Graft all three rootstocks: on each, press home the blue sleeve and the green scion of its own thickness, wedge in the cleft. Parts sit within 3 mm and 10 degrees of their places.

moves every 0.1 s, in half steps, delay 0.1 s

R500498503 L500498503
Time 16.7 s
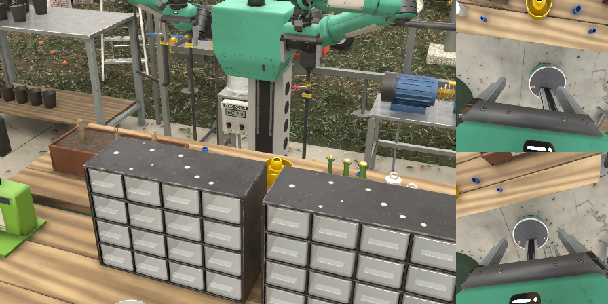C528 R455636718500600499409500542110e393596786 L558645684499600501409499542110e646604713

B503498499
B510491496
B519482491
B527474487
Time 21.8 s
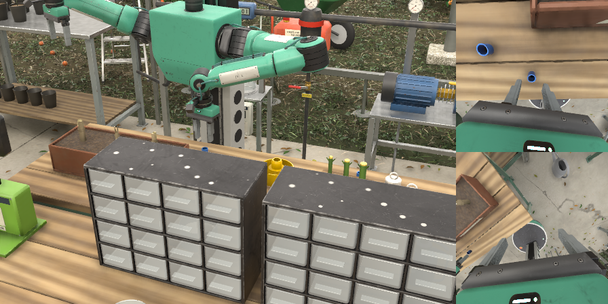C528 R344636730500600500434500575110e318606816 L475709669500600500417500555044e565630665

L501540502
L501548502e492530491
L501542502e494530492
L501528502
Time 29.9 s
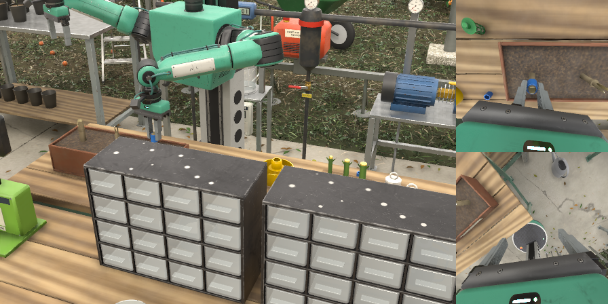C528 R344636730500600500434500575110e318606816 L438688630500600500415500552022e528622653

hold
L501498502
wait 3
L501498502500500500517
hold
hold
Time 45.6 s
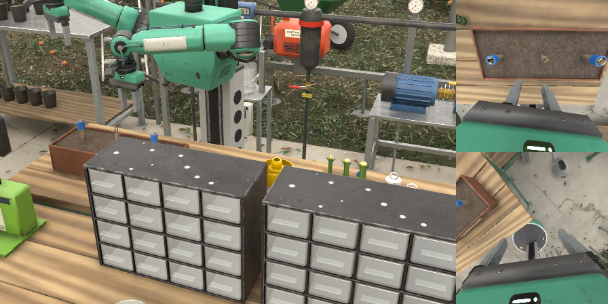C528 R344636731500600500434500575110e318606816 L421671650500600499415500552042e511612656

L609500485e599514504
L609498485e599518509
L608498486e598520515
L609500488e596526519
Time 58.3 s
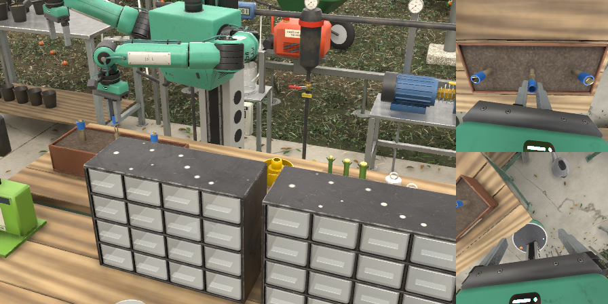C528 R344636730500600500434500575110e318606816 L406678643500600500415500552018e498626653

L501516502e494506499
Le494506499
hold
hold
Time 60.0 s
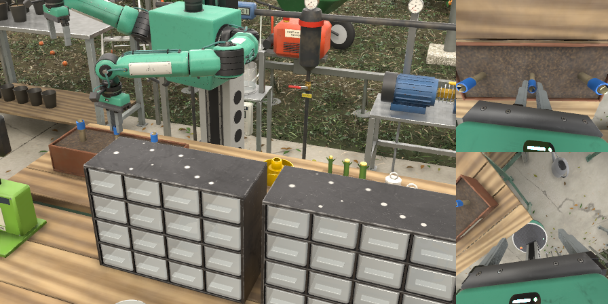C528 R344636731500600500434500575110e318606816 L406687643500600500415500552018e499630652

L503512500
L503516500
L503520500
L503524500
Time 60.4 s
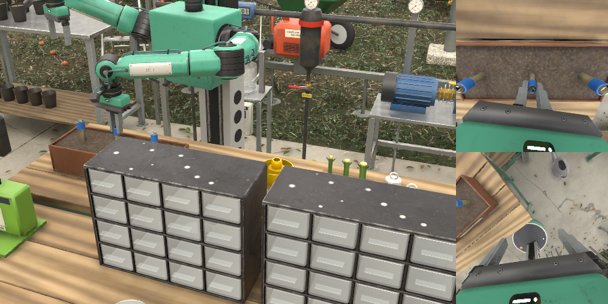C528 R344636731500600500434500575110e318606816 L406687643500600500415500552018e498630652

L503528500
L503532500
L502500499500500500500
hold
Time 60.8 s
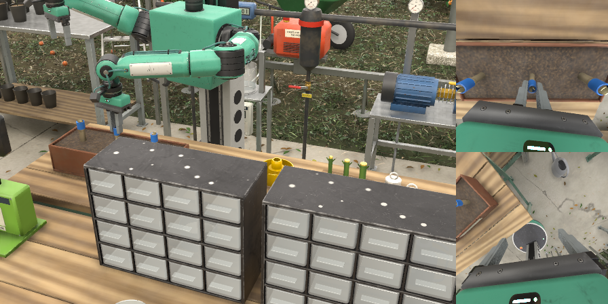C528 R344636731500600500434500575110e318606816 L406687643499600499415500552018e498631652

L502500499500500500500
hold
hold
hold
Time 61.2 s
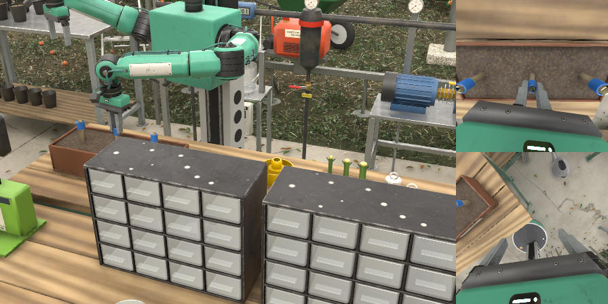C528 R344636731500600500434500575110e318606816 L406687643500600500415500552018e498631652

L503500500
L503498500
L503494500
hold
hold
L504498502500500500500
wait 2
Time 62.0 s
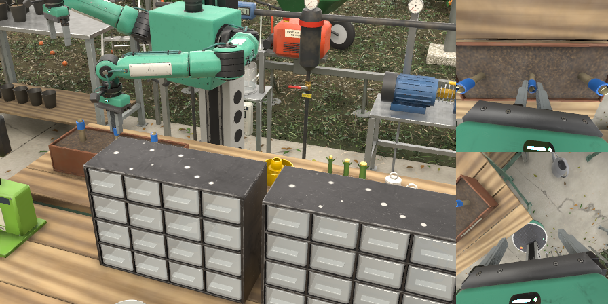C528 R344636731500600500434500575110e318606816 L406687643500600500415500552018e499631651

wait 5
L503498500500500500517
hold
hold
hold
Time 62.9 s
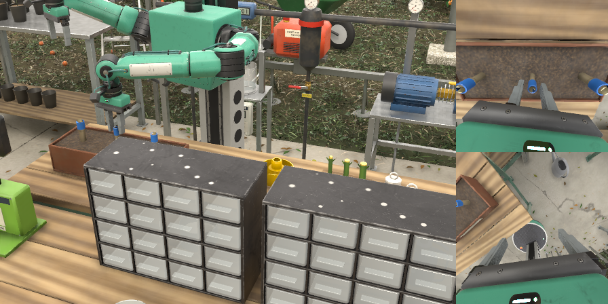C528 R344636731500600500434500575110e318606816 L406687643499600500415500552035e499631651

hold
L503486503
L503466503499500498507
L510442500499502498500
L520426496500506500500
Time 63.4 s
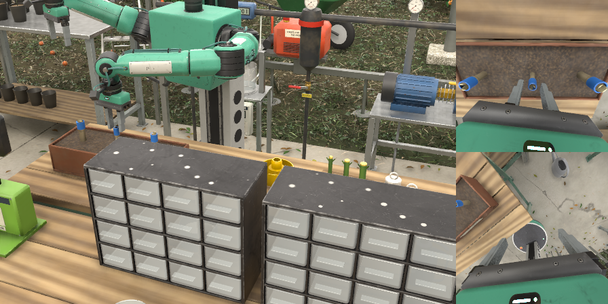C528 R344636730500600500434500575110e318606816 L406684643500600500415500552042e499629652

L546432490500510500500
L578458482500516500500e567486496
L600480477500522500500e587496496
L606492475500522500500e595504499
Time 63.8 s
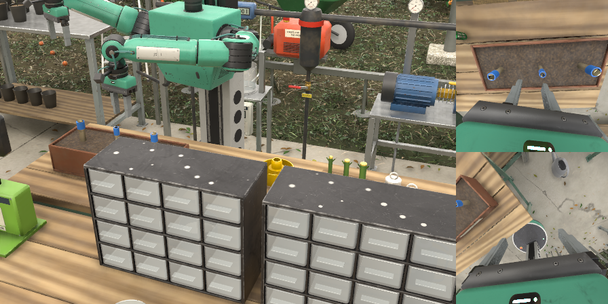C528 R344636731500600500434500575110e318606816 L415671641500600499419500559042e508624652

L605498476502520499500
L603500477502520499500
L603500477500522500500
L605498476500522500500
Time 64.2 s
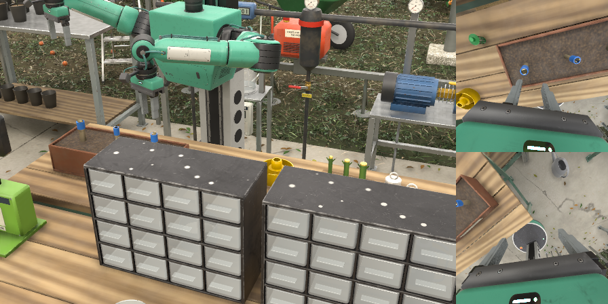C528 R344636730500600500434500575110e318606816 L438670635500600500430500571042e529626652

L606498477502520499500e585510521
L603498477502520499500
L602498478500522500500
L603498477499522498500
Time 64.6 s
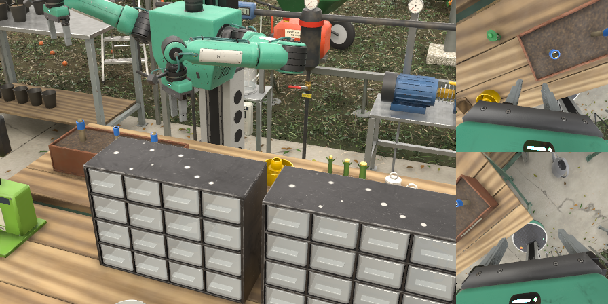C528 R344636730500600500434500575110e318606816 L461670630500600500443500582042e549630657

L603498477499520498500
L603498477500520500500
L603498477502520499500
L603498477502522499500e556512537
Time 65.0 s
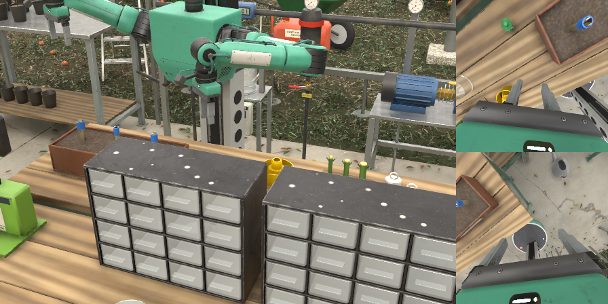C528 R344636730500600500434500575110e318606816 L484670625499600500457500590042e566635665

L603498477499522498500e551510536
L603498477499520498500e549514537
L602498478500520500500
L600498477500522500500
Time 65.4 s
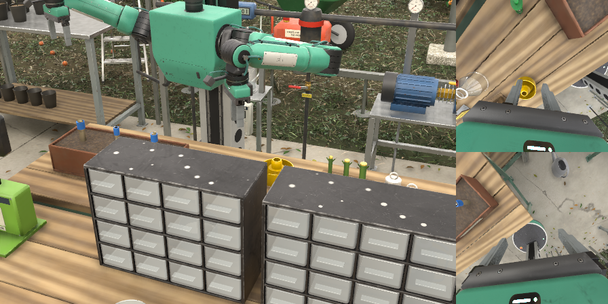C528 R344636730500600500434500575110e318606816 L507670619500600500472500596042e579638674

R500500503 L600498477499522498500
L602498478499520498500
L602498478500520500500
L602496478500522500500
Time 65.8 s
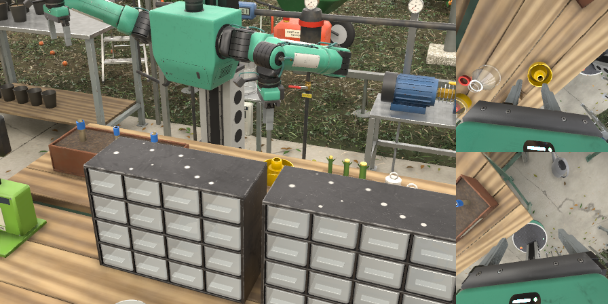C528 R344636730500600500434500575110e318606816 L530670614500600500488500599042e588642682

L602496478499522498500
L600498477499520498500
L602498478500520500500
L602498478499522498500
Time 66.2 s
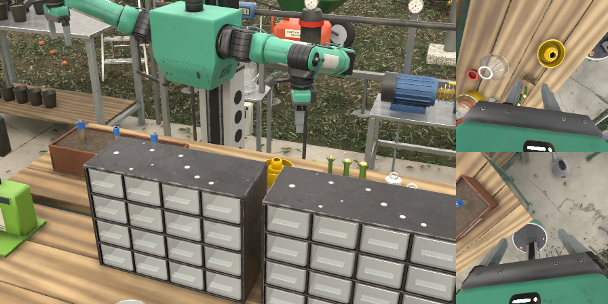C528 R344636730500600500434500575110e318606816 L553670608499600500504500600042e592645687

L600496477499522498500
L600496477499522498500
L599504478499522498500
L597514479499522498500
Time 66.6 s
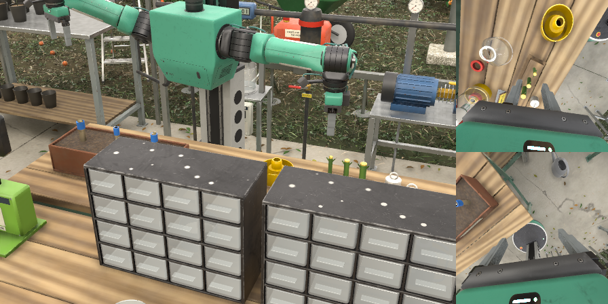C528 R344636730500600500434500575110e318606816 L576670603499600500521500598042e594645689

L586534481499520498500
L568554485499520498500
L545556489499514498500
L522546495
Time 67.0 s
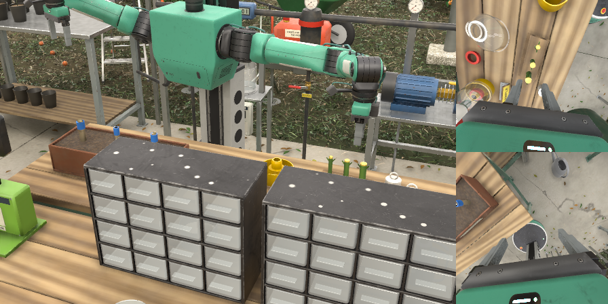C528 R344636730500600500434500575110e318606816 L595678599500600500536500593042e593645689

L507530499
L501516502
L500506503
hold
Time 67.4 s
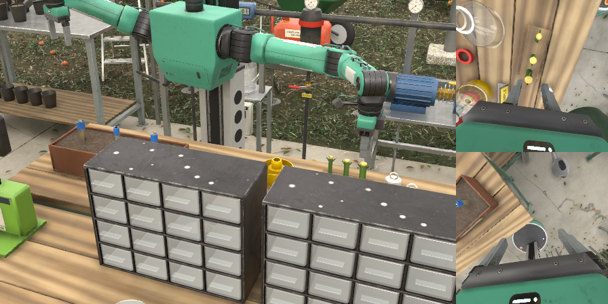C528 R344636730500600500434500575110e318606816 L598686598500600500538500592042e594646689

hold
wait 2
L497496503
L495496504
L495496504
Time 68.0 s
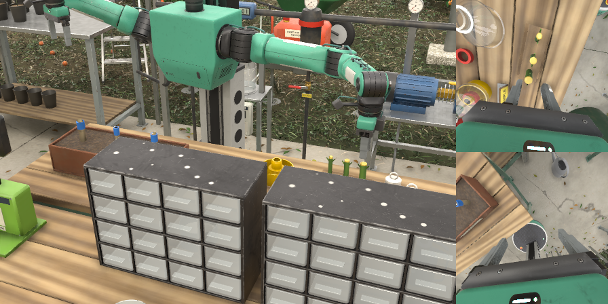C528 R344636730500600500434500575110e318606816 L598686598500600500538500592042e594646689

hold
L498496504500502500500
hold
L500498503
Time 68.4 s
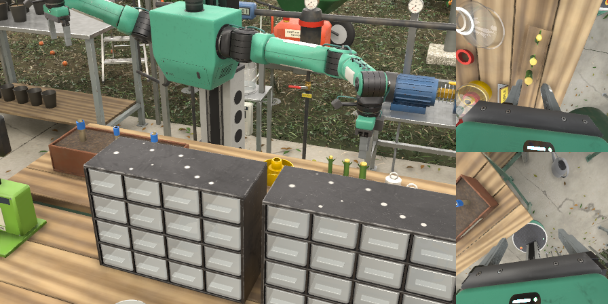C528 R344636730500600500434500575110e318606816 L598686598500600500539500592042e594646690

L500508497
L499520493500500500497
L501536492
L501548494500500500497
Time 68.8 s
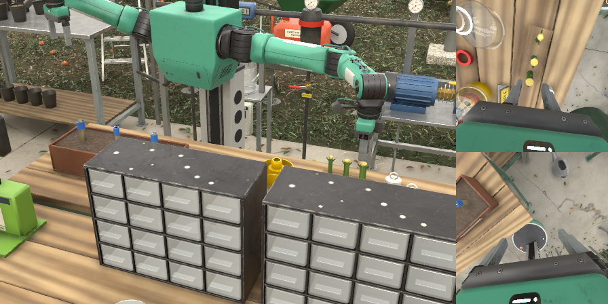C528 R344636730500600500434500575110e318606816 L598689597500600500539500592039e593646689

L499554498
L498554501498500501497
L500544503
L500532503500500500497
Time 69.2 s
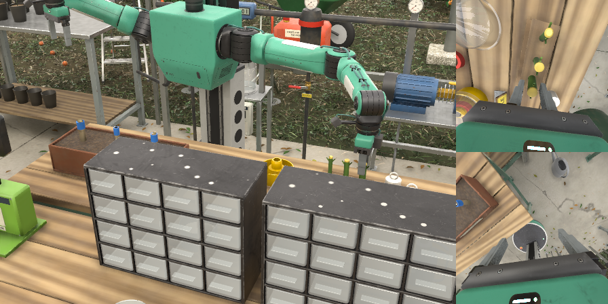C528 R344636730500600500434500575110e318606816 L598701595500600500539500592033e593647688

L500516503
L500502503499500498497
hold
L500496503498500501497
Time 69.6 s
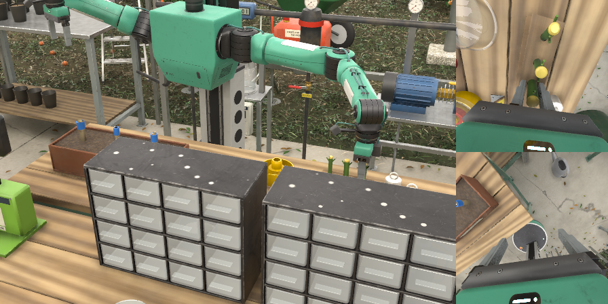C528 R344636730500600500434500575110e318606816 L598706595500600500539500592027e593647688

hold
L500498503500500500497
hold
L500496503500500500497
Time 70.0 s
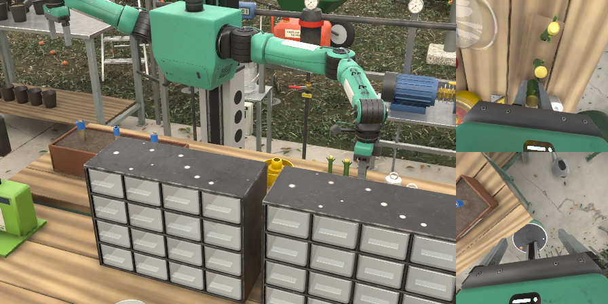C528 R344636730500600500434500575110e318606816 L598706595500600500539500592021e593647689

L500496503
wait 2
L500494503
L500478503
L500456503
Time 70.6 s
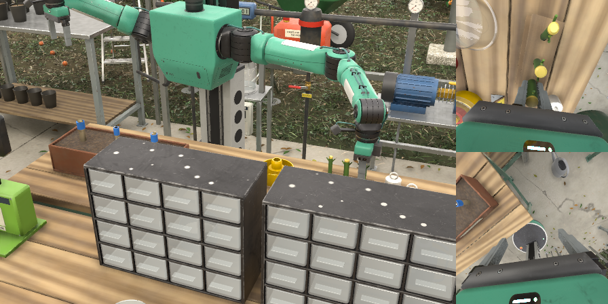C528 R344636730500600500434500575110e318606816 L598705595500600500539500592019e593647688

L498428504
L498406504
L494392505500502500500
L489390506500504500500
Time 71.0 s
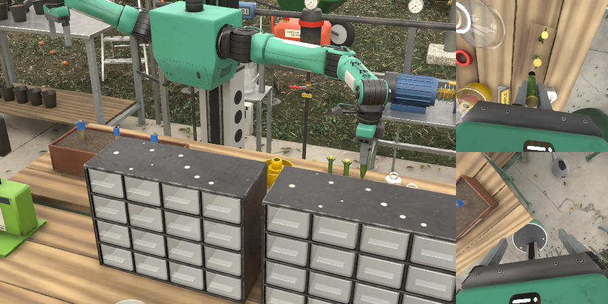C528 R344636730500600500434500575110e318606816 L598688596500600500539500592019e593646688

L485390507500506500500
L481396508502506499500
L479424509500506497500
L479456509
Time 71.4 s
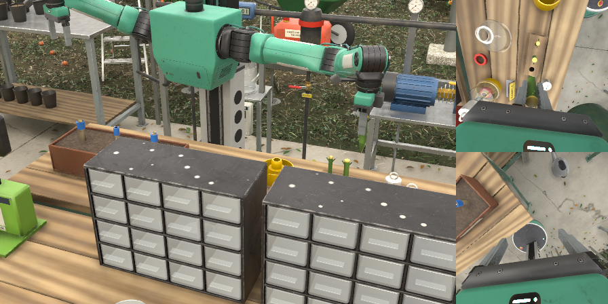C528 R344636730500600500434500575110e318606816 L594666596500600500543500590019e589643684

L481472508500502500500
L481474508
L481472508500504500500e493488495
L478472508500504500500e496482498
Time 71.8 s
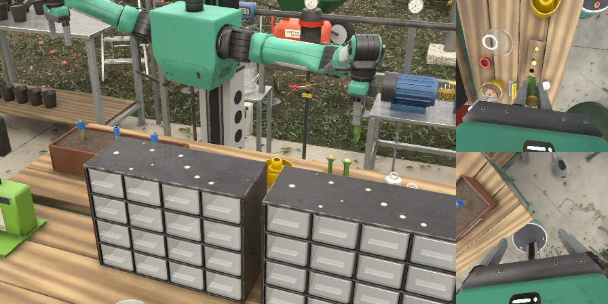C528 R344636730500600500434500575110e318606816 L590660598500600500545500589019e589642683

Re502498496 L471470511500504500500e500478503
L448474519500504500500e502480506
L425474526500506500500e506480513
L409482528500506500500e505484509
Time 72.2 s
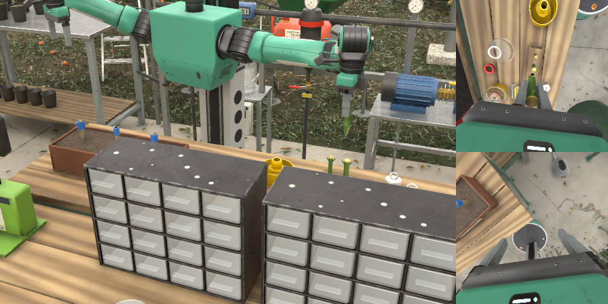C528 R344636730500600500434500575110e318606816 L581655600500600500548500588019e589639684

L399492532500506500500
L395498533500508500500
L393498531501508502500
L393496531501508502500
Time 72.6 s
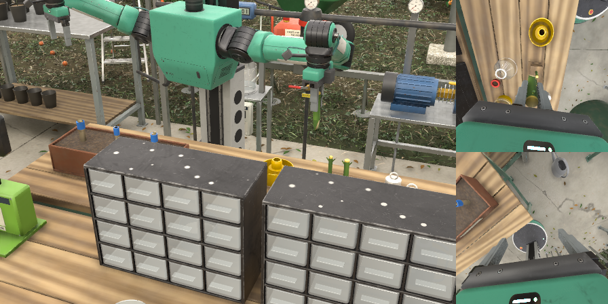C528 R344636730500600500434500575110e318606816 L559653606501600500553500585019e590637685

L392496532501508502500
L392494532498506501500e480476482
L392496532498506501500e476470481
L392496532501508502500e470468476
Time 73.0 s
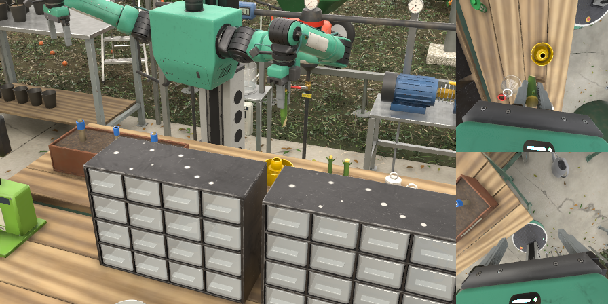C528 R344636730500600500434500575110e318606816 L535653612501600500557500582019e587634682

L393496531501508502500e467468476
L392496529498506501500e459462472
L391496531498506501500e455462470
L393496531501508502500e448460468
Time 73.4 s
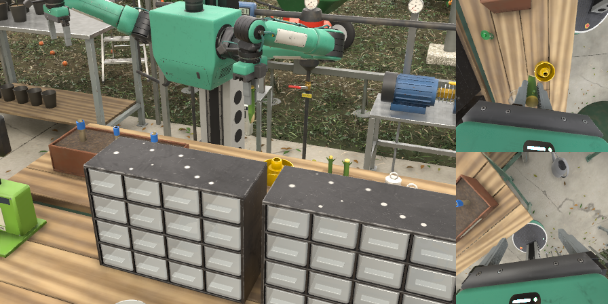C528 R344636730500600500434500575110e318606816 L511653618501600500561500579019e580626677

L395496533501508502500
L393496531498508501500
L393496531498508501500
L396496531501506502500e430462472
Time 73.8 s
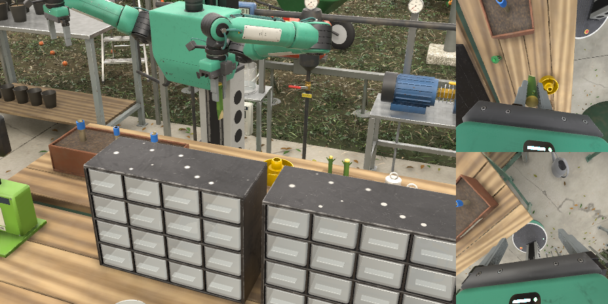C528 R344636730500600500434500575110e318606816 L488652625501600499566500575019e568618670

L396496531501506502500e424460474
L393496531500508500500e419464474
L393496531500508500500e414470475
L396496531500508503500e414472480
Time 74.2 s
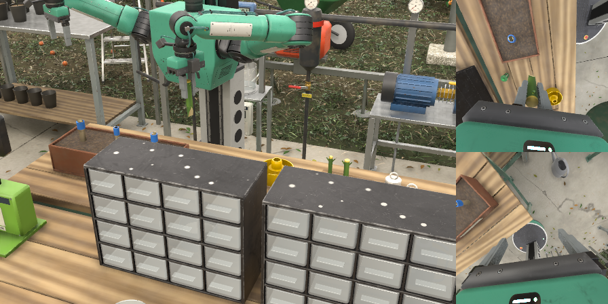C528 R344636730500600500434500575110e318606816 L464652631501600500570499571019e552610665

L398496530498506501500e414476483
L396496531498506501500e408478486
L396496531501508502500e403482489
L396496531500508500500e401486493
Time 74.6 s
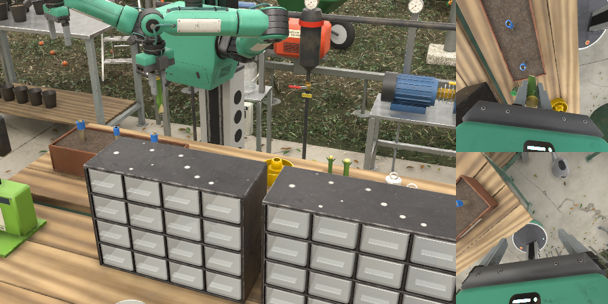C528 R344636730500600500434500575110e318606816 L441651637500600500574500567019e533604661

L396496531498506501500e399488497
L398498530498506501500e400492502
L398496530500508500500e397496507
L396496531501508502500e395500511
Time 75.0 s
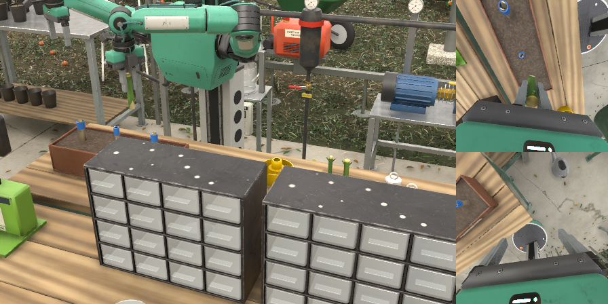C528 R344636730500600500434500575110e318606816 L417651643501600500577500563019e511601660

L398496530500508503500e395502517
L398498530498506501500e394506523
L399496532498506501500e391510528
L402496529500508500500e392514535
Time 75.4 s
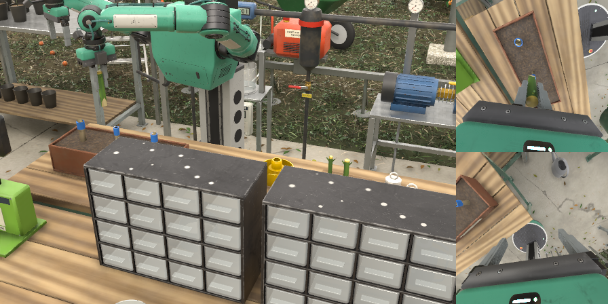C528 R344636731500600500434500575110e318606817 L393650650500600500581500559019e488601664

L408498527500508500500e395518540
L428506523e421518534
L457514514500502503500
L481514505
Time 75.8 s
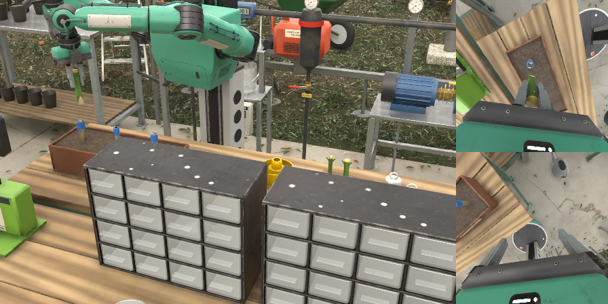C528 R343636731500600500434500575110e318606817 L375652655501600500583499555019e467604672

L497510500
L503506500
hold
hold
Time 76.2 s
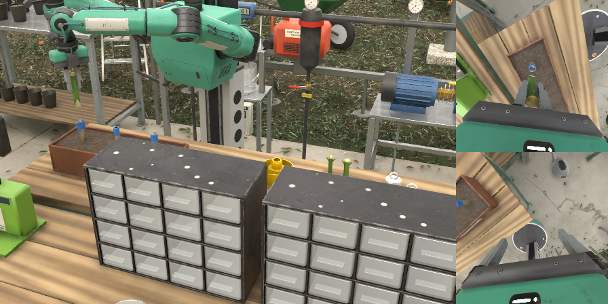C528 R344636730500600500434500575110e318606816 L373654655500600500583500555019e465606672

hold
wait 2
L506498501
L508498501
L508498501
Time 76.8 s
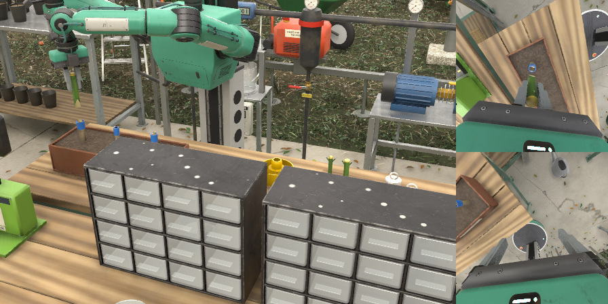C528 R344636731500600500434500575110e318606817 L373654655500600500583500555019e465605672

hold
L504498499
hold
hold
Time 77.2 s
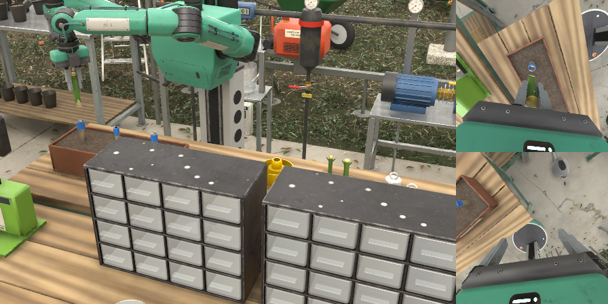C528 R344636731500600500434500575110e318606817 L374654655500600500583500555019e466605672

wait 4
L503502503
L499514506
L496528508
L498540507
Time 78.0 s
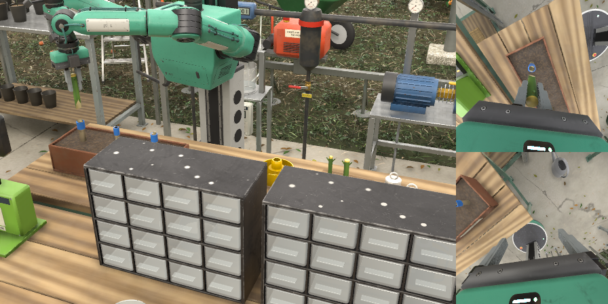C528 R344636731500600500434500575110e318606817 L373656656500600500583500555019e465606672

L499544506
L503538503e495514497
L506526501
L504518502
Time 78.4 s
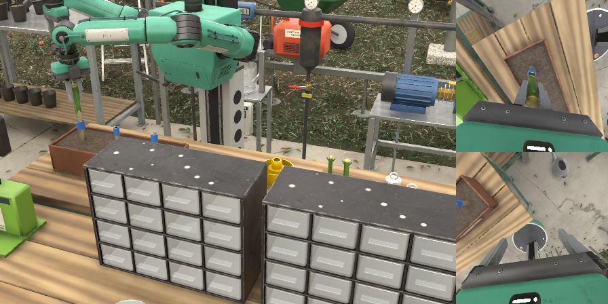C528 R344636730500600500434500575110e318606817 L372665657500600500583500555019e465610670

L503516500
L503508500
hold
hold
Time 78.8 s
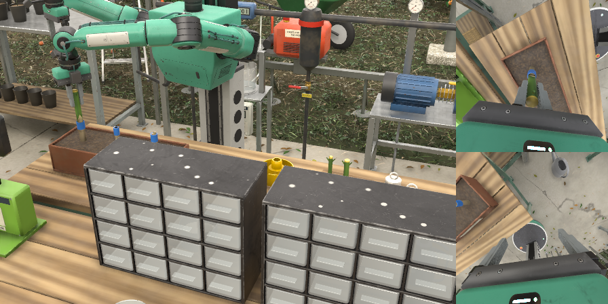C528 R344636731500600500434500575110e318606817 L372669657500600500583500555019e465611669

hold
L503500500
L504506499
L504510499
L504508499
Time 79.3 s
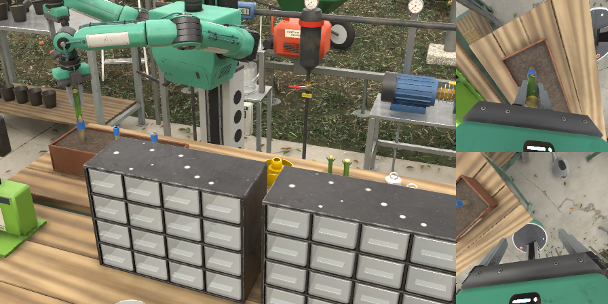C528 R344636731500600500434500575110e318606817 L372669657500600500583500555019e465611669

L504508499
L504508499
L504508499
L503512500
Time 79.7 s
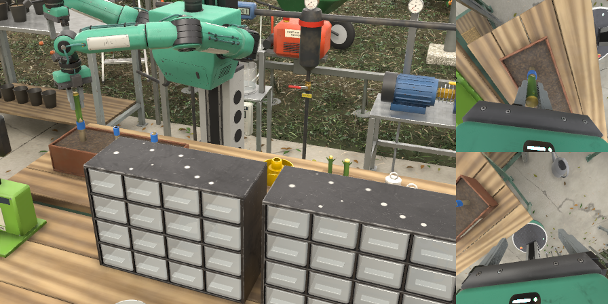C528 R344636731500600500434500575110e318606817 L373671656500600500583500555020e465613669

L503516500
L503516500
L504514502
L504514502
